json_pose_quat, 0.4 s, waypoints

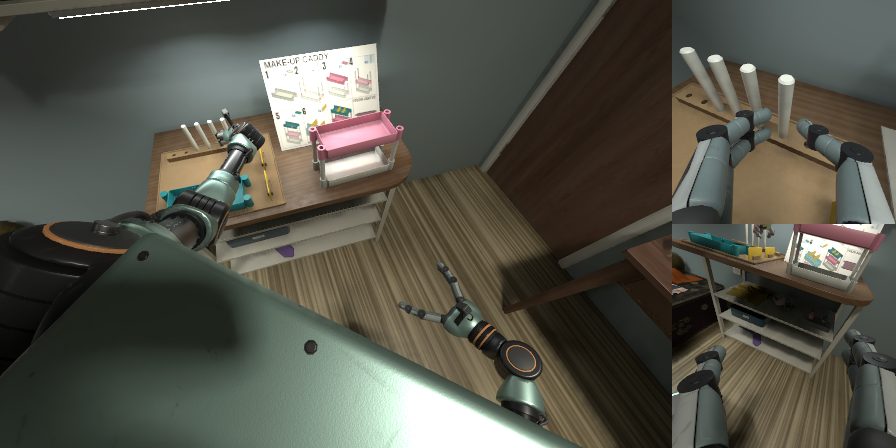R 386 -99 36, 46 82 -35, 89 -40 23, 126, tips 0 -75 146, 12 74 147, -12 74 147. L 617 696 92, 38 80 -47, 90 -43 0, 27, tips 0 23 146, 12 -22 147, -12 -22 147. Base. Camera 114 30 677, 47 22 -86, 43 -90 0
{"right": {"position": [0.386, -0.099, 0.036], "rotation": [0.226, -0.651, -0.500, -0.524], "gripper": 0.126, "thumb": [0.000, -0.075, 0.146], "index": [0.012, 0.074, 0.147], "middle": [-0.012, 0.074, 0.147]}, "left": {"position": [0.617, 0.696, 0.092], "rotation": [0.277, -0.725, -0.458, -0.434], "gripper": 0.027, "thumb": [0.000, 0.023, 0.146], "index": [0.012, -0.022, 0.147], "middle": [-0.012, -0.022, 0.147]}, "base": [0.000, 0.000, 0.000]}

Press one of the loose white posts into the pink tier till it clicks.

{"left": {"position": [0.627, 0.718, 0.080], "rotation": [0.274, -0.725, -0.456, -0.438], "gripper": 0.013, "thumb": [0.000, 0.015, 0.146], "index": [0.012, -0.012, 0.147], "middle": [-0.012, -0.014, 0.147]}}
